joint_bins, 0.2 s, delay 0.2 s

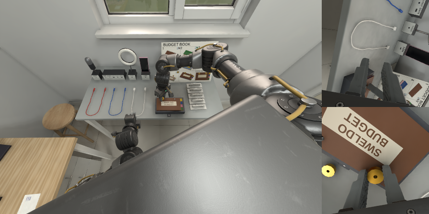R joints 70 32 -95 85 -73 -15 120, 519 -255 59, 0 0 -100, -37 93 0, 24. L joints 15 7 -78 114 71 -59 -105, 438 -24 130, 75 -31 -58, 55 -19 82, 21. Torso joints 769. Base. Camera 110 -31 728, 45 -23 -86, -46 -89 0

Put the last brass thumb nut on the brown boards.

128 128 128 128 128 128 128 41 128 128 128 128 128 128 128 49 128 128 128 128
